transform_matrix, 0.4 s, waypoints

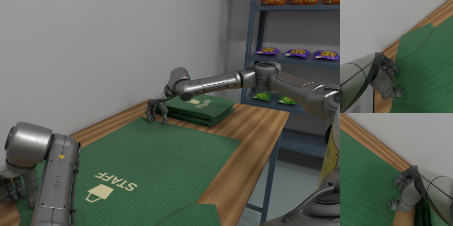R 785 -338 17, 0 0 -100, 100 0 0, 47, tips 13 19 134, 25 82 136, 6 82 135, -11 83 131. L 783 286 17, 0 0 -100, -100 0 0, 47, tips 13 -19 134, 25 -83 135, 6 -83 135, -11 -83 131. Base. Camera 164 565 475, 49 -80 -36, -85 -52 0
right matrix: -0.002 1.000 0.004 0.785 1.000 0.002 0.002 -0.338 0.002 0.004 -1.000 0.017; gripper: 0.047; thumb: 0.013 0.019 0.134; index: 0.025 0.082 0.136; middle: 0.006 0.082 0.135; ring: -0.011 0.083 0.131
left matrix: 0.000 -1.000 0.003 0.783 -1.000 0.000 -0.001 0.286 0.001 -0.003 -1.000 0.017; gripper: 0.047; thumb: 0.013 -0.019 0.134; index: 0.025 -0.083 0.135; middle: 0.006 -0.083 0.135; ring: -0.011 -0.083 0.131
base: 0.000 0.000 0.000

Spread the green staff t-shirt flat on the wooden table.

right matrix: -0.002 1.000 0.009 0.785 1.000 0.002 0.001 -0.338 0.001 0.009 -1.000 0.014; gripper: 0.038; thumb: 0.014 0.028 0.132; index: 0.025 0.077 0.134; middle: 0.006 0.080 0.135; ring: -0.011 0.078 0.131
left matrix: 0.001 -1.000 0.010 0.784 -1.000 -0.001 -0.003 0.285 0.003 -0.010 -1.000 0.014; gripper: 0.038; thumb: 0.014 -0.029 0.132; index: 0.025 -0.077 0.135; middle: 0.006 -0.080 0.135; ring: -0.011 -0.078 0.131
